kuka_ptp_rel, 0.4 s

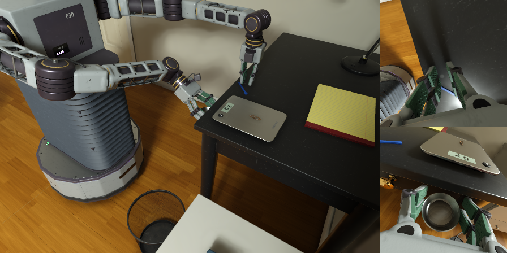R joints 88 3 -105 79 -149 70 -84, 711 130 705, 83 1 -56, 1 -100 -1, 77. L joints 93 26 -87 37 88 -93 106, 776 338 775, 1 0 -100, 100 9 1, 23. Torso joints 88. Camera 1074 -563 1335, -40 62 -67, 84 55 1

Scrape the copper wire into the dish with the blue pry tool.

R: PTP_REL {A1 0.25, A2 0.09, A3 0.19, A4 0.17, A5 0.25, A6 0.14, A7 -0.20}
R: GRIP(67.8)
L: PTP_REL {A1 1.44, A2 2.73, A3 -3.15, A4 5.97, A5 3.02, A6 0.26, A7 18.21}
SET_torso({t1 -3.3})
